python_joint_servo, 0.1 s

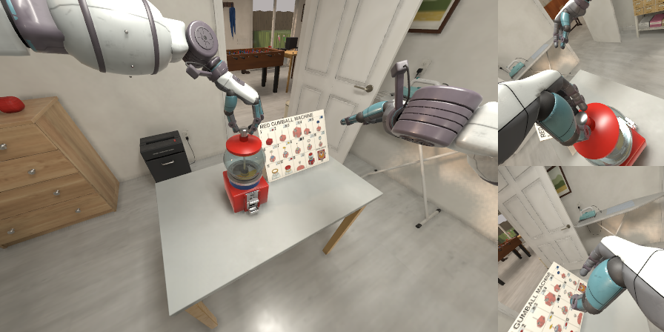R joints 112 75 -77 133 32 -79 145, 718 -334 1144, 74 35 -57, 43 -90 0, 27, tips 21 25 153, 22 92 155, 9 54 93. L joints 146 34 -116 92 140 -53 -50, 734 18 1105, 0 0 -100, -1 100 0, 30, tips 22 -31 153, 34 -82 154, 9 -81 154. Torso joints 418. Base. Head 0 41. Camera 224 0 1378, 75 0 -66, 0 -100 0
right.servo_j([1.954, 1.313, -1.352, 2.324, 0.556, -1.387, 2.538])
right.gripper.move(0.027)
right.move_thumb(0.021, 0.025, 0.153)
right.move_index(0.022, 0.092, 0.155)
right.move_middle(0.009, 0.054, 0.093)
left.servo_j([2.541, 0.590, -2.027, 1.601, 2.442, -0.921, -0.878])
left.gripper.move(0.030)
left.move_thumb(0.022, -0.031, 0.153)
left.move_index(0.034, -0.082, 0.154)
left.move_middle(0.009, -0.081, 0.154)
torso.move(0.418)
base.move(0.000, 0.000, 0.000)
head.move(0.002, 0.722)

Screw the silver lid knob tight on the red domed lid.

right.servo_j([1.953, 1.313, -1.353, 2.324, 0.556, -1.386, 2.538])
right.gripper.move(0.028)
right.move_middle(0.009, 0.055, 0.092)
left.servo_j([2.438, 0.556, -1.904, 1.489, 2.470, -1.148, -1.149])
left.gripper.move(0.029)
left.move_index(0.034, -0.081, 0.154)
left.move_middle(0.009, -0.082, 0.154)
head.move(0.003, 0.722)
